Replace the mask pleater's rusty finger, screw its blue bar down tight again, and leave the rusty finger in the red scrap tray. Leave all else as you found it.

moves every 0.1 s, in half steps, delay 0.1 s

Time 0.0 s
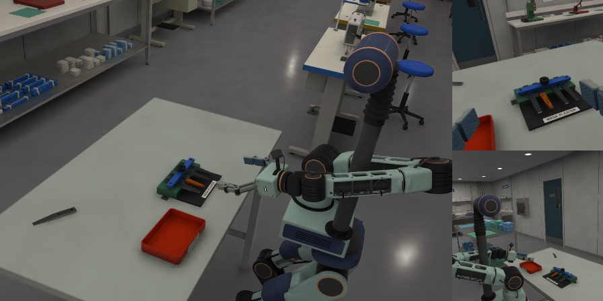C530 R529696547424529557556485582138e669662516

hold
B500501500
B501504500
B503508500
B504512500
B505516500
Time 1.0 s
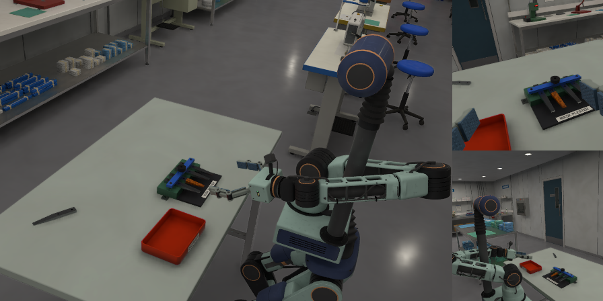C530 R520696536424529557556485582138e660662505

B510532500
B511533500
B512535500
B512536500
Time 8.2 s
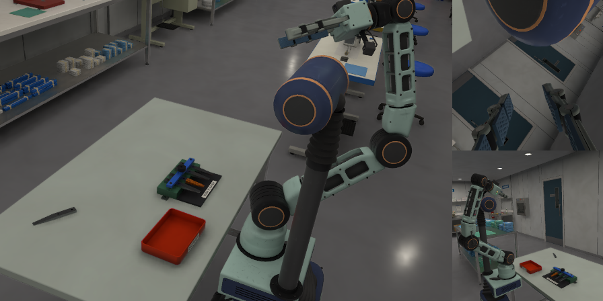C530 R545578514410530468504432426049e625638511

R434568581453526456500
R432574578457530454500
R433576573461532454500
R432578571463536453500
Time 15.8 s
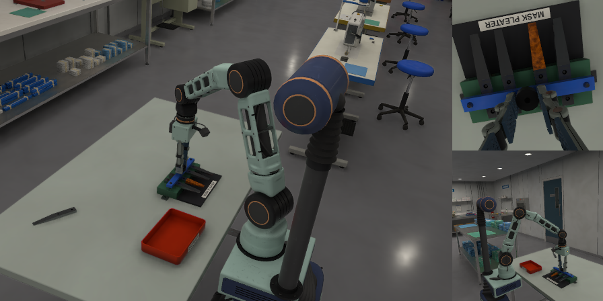C530 R488724593499600499508499400030e530611530

R499500498504382498500
R499500498502384499500
R499500498502382499500
R499500498503382501500
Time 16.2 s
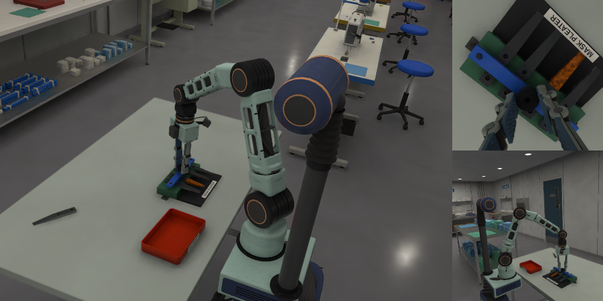C530 R488724592500600499582499443030e532610532

R499500498501382502500
R498500501501390502510
R498500501501432502500
R498500501501476502500
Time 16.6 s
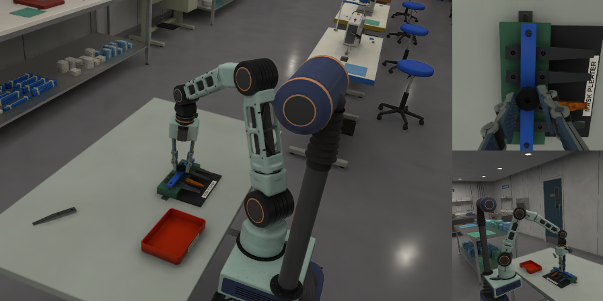C530 R488725592500600500600500502040e534610533

hold
hold
hold
R500498500500550500500
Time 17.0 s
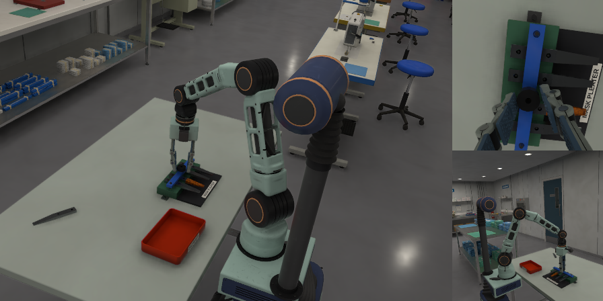C530 R487724592500600500600500504040e534610533

R502500499500600500500
R500500500500618500500
R500500500500616500500e483502488
R502500499500616500500
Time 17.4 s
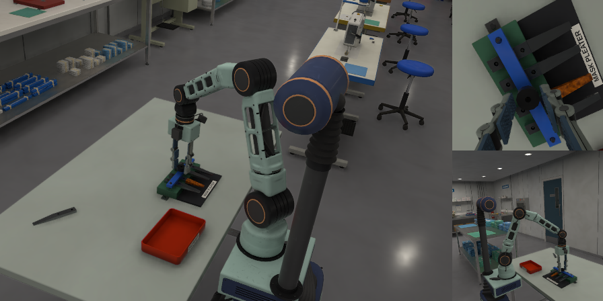C530 R487724592500600500564500423040e532610531

R499500498500618500500
R501500502500616500500
R501502502502618499500
R500502500502616499500
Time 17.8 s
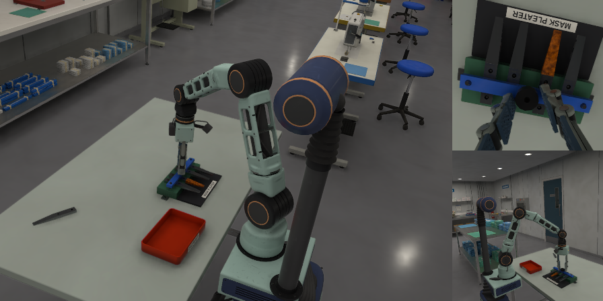C530 R488724592500600500480500402040e529611529

R499500498500618500500
R500500500501616502500
R501500502501618502500
R500500500500616500500
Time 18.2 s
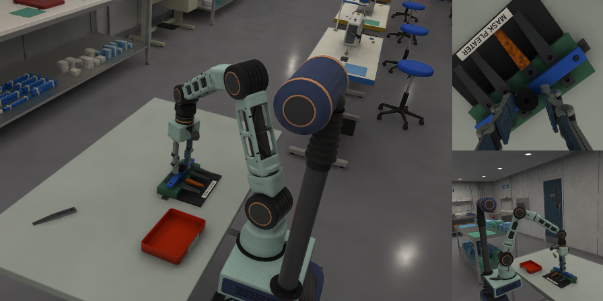C530 R488724592500600500411500454040e527611527

R500500500500616500500
R500500500500618500500
R502500499500616500500
R500500500502616499500
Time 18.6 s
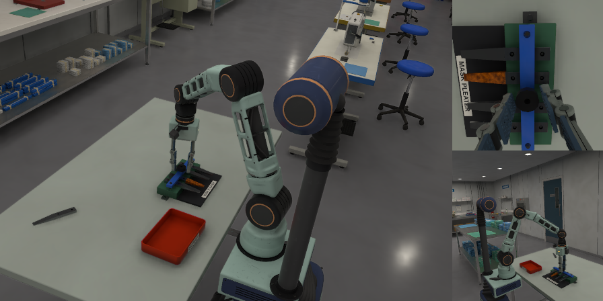C530 R487724593500600500405500530040e523612525

R500500500502616499500
R500500500501614502500
R502500499501616502500
R502500499500616500500e472508482
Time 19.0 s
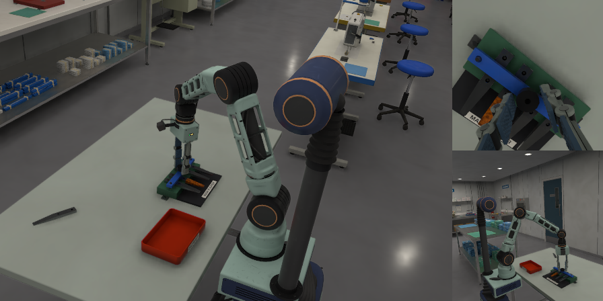C530 R488724592500600500464500593040e520613522

R500500500500616500500
R498500501502618499500
R500500500502618499500
R499500498502616499500
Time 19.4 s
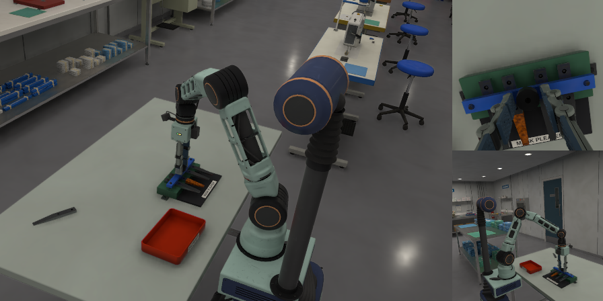C530 R488724592500600500550500586040e513615518

R500502500500608500460
R500502500500572500500
R500500500500528500500
R500498500500508500500
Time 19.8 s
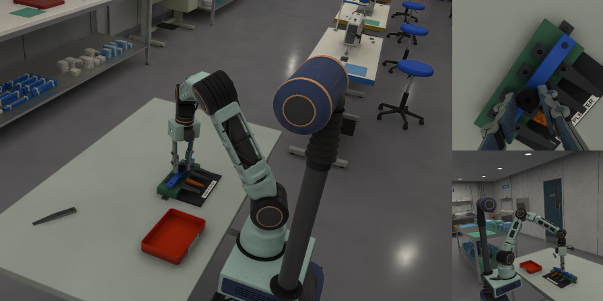C530 R488725593500600500588500548031e508618515

hold
hold
hold
hold
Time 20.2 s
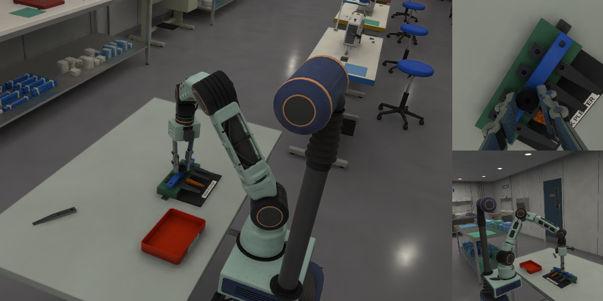C530 R488725593500600500588500547030e508618515

R499498498500450500500
R499498498500400500500
R499498498498382501500
R499498498498382501500
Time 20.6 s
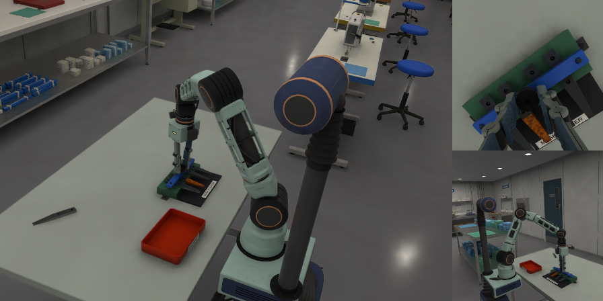C530 R488725593500600500537500593030e513615518

R499498498497382499500
R499498498497382499500
R499498498497382499500
R499498498497382499500
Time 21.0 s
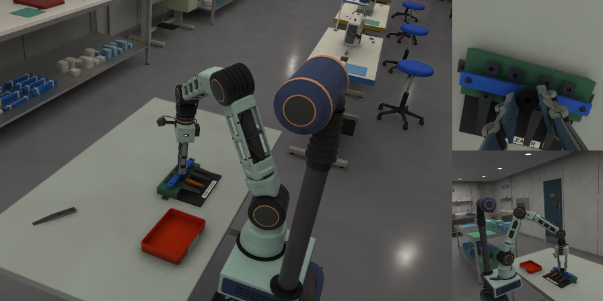C530 R488724593499600501460499592030e520612522

R499498498497382497500
R499498498498384496500
R499498498498384496500
R499498498498380496500
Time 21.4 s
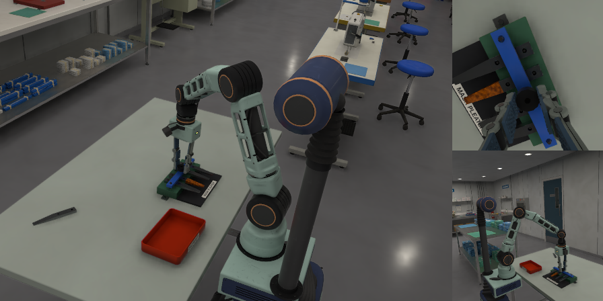C530 R488724593499600500401498516030e524611525

R499498498500382496500
R499498498500382496500
R499498498500384496500
R499498498500382496500
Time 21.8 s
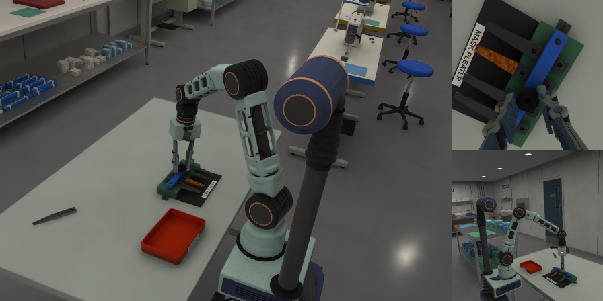C530 R488724593498600499419498441030e527611528

R501498497503380497500
R501498497503382497500
R501498497503382497500
R501498497504382498500
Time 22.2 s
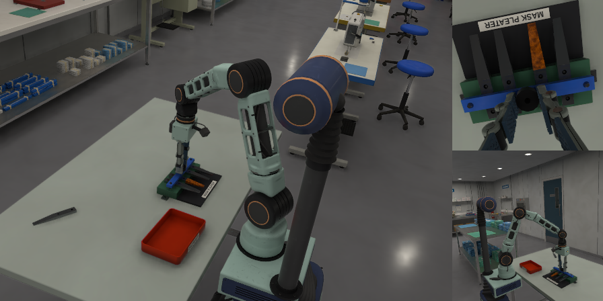C530 R488724593499600499497499400030e530611530

R501498497504384498500
R501498497504380498500
R499498498502382499500
R499498498503380501500
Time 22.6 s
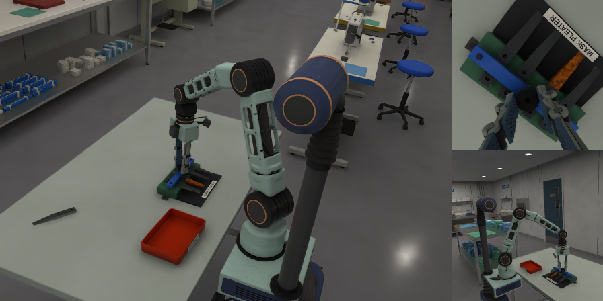C530 R488724592500600499582499443030e532611532

R499498498503382501500
R500498500503390501510
R500498500501432502500
hold
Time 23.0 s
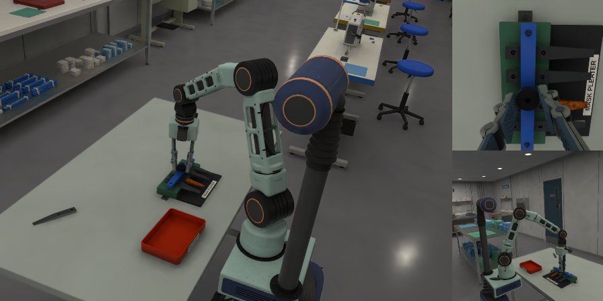C530 R488724592500600499600500504040e534610533

hold
hold
hold
R500500500502548499500
R500500500502598499500
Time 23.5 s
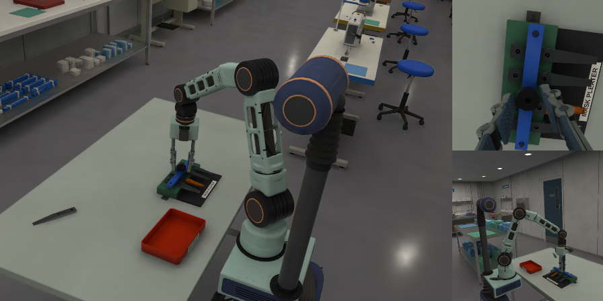C530 R488724592500600500599500490040e534610532

R499500498500616500500
R500500500501618502500
R500500500501618502500
R500500500500618500500
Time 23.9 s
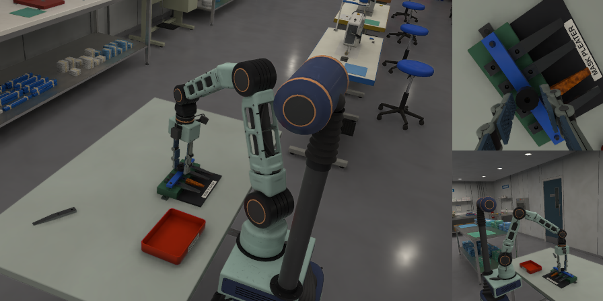C530 R488724592500600501563501422040e532610530

R500500500500616500500e482502489
R500500500500616500500
R499500498500616500500
R501500502500618500500
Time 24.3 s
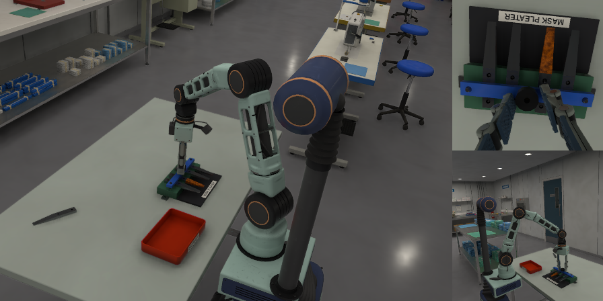C530 R488724592500600500470500405040e529611528

R500500500500618500500
R500500500500616500500
R500500500502618499500
R500500500502618499500
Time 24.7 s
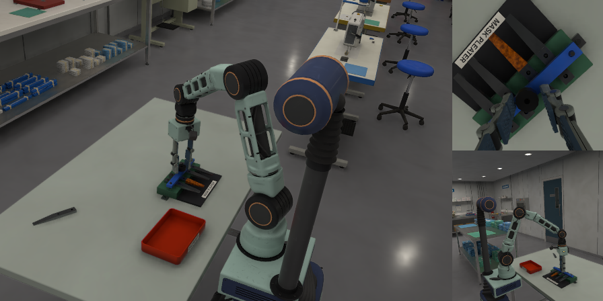C530 R488724592500600500411500454040e526611526

R500500500501616502500
R500502500501616502500
R500502500500618500500
R500500500500616500500
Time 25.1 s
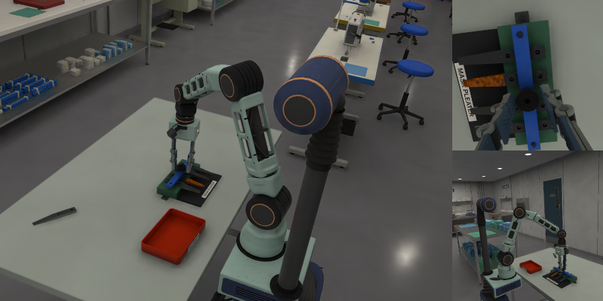C530 R488724592500600500409500540040e522612524

R500500500502618499500
R502500499502618499500
R500500500502616499500
R500500500501614502500
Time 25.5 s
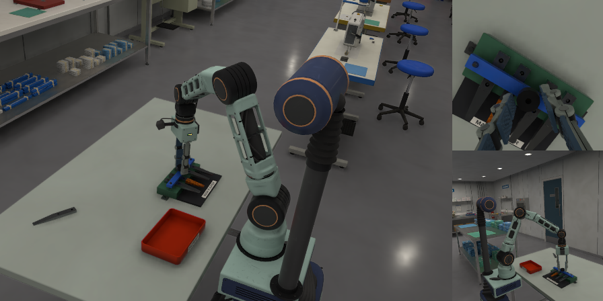C530 R488724592500600500474500597040e518613521

R500500500501618502500
R500500500502616499500
R500500500502616499500e462516476
R500500500500610500460
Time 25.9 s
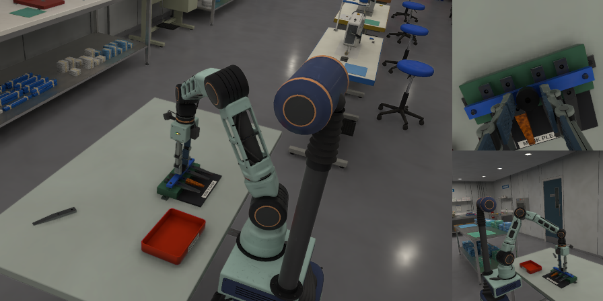C530 R488724592500600500559500581040e512615517

R500500500500572500500
R500500500500530500500
hold
hold
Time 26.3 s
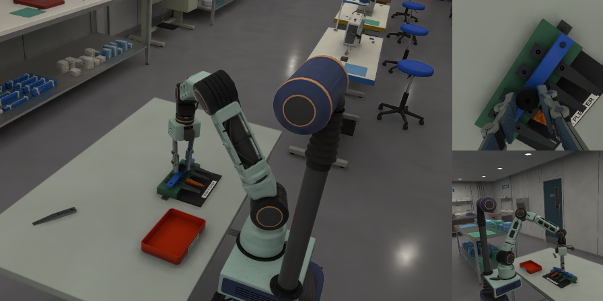C530 R488724593500600500588500547031e508617516

hold
hold
R499500498500450500500
R499500498500400500500
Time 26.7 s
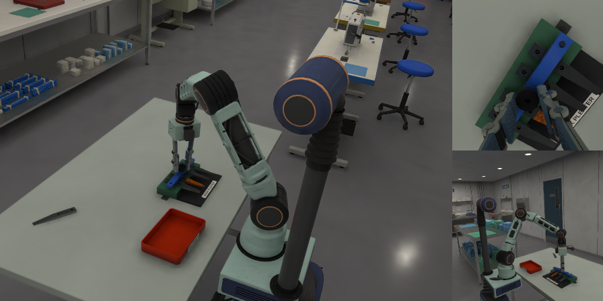C530 R488724593500600500580500560031e510616516

R499500498500384500500
R499500498499382498500
R499500498497382499500
R499500498497382499500
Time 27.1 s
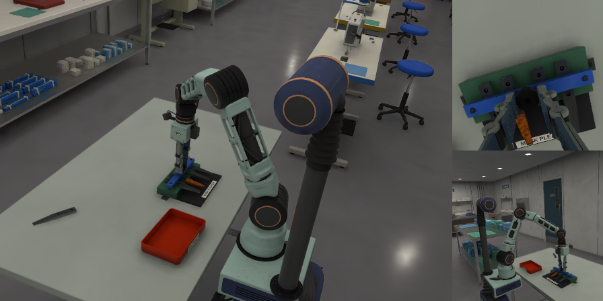C530 R488724593500600500516500599031e517613520

R499500498497380499500
R499500498497382499500
R499500498497380499500
R499500498499382498500
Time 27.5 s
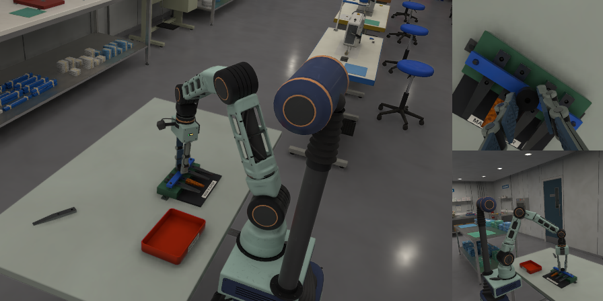C530 R488724593499600500432499574031e522612524

R499500498498380496500
R499500498498380496500
R499500498498384496500
R499500498498382496500
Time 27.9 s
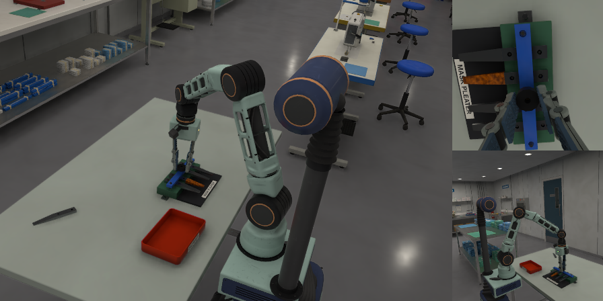C530 R488724593499600500400499493031e526611526

R499500498500380496500
R499500498500380496500
R499500498500382496500
R501500497501382497500
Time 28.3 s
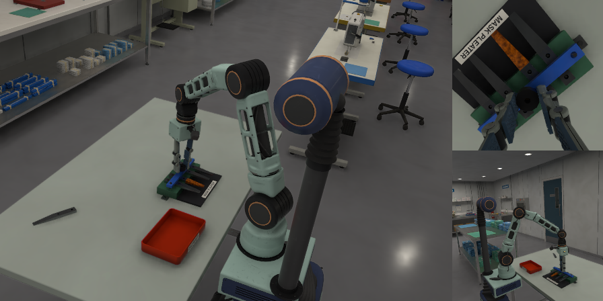C530 R488724593499600499454499411031e529611529

R501500497501384497500
R501500497501384497500
R499500498502380499500
R499500498502384499500
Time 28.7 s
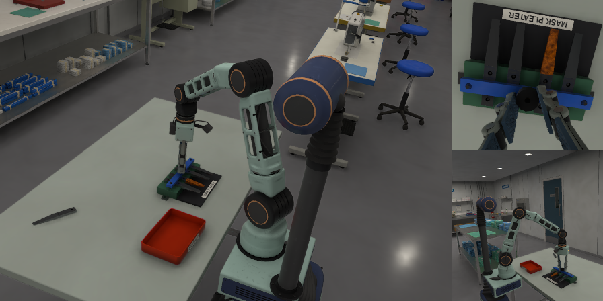C530 R488724593499600499530499405031e531610531

R499500498502384499500
R499500498502382499500
R499500498502384499500
R500500500500392500510
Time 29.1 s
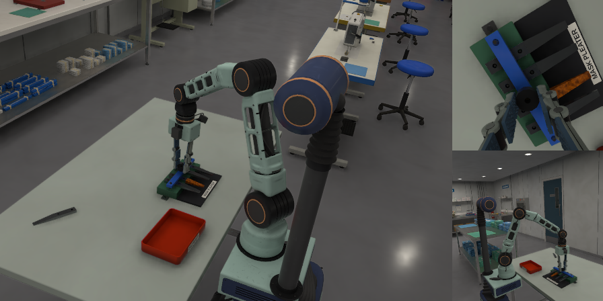C530 R488724592500600500597500474031e533610532

R500500500500432500500
R499500498503476501500
hold
R501498502500500500500
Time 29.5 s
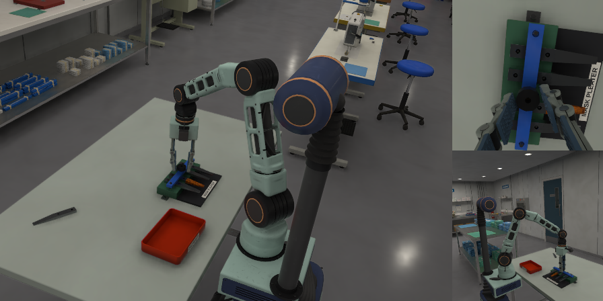C530 R488724592500600500600500504041e535610532

hold
hold
hold
R500500500500550500500
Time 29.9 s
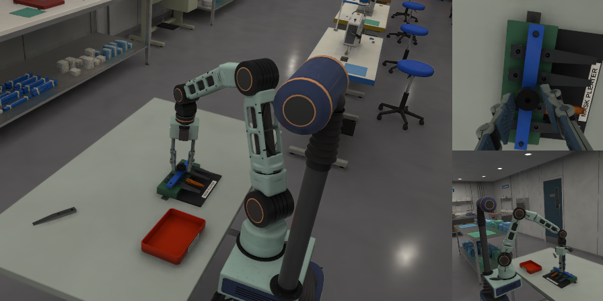C530 R488724592500600500600500504041e534610533

R500500500500600500500
R500500500500616500500
R500500500501616502500
R500500500502616499500
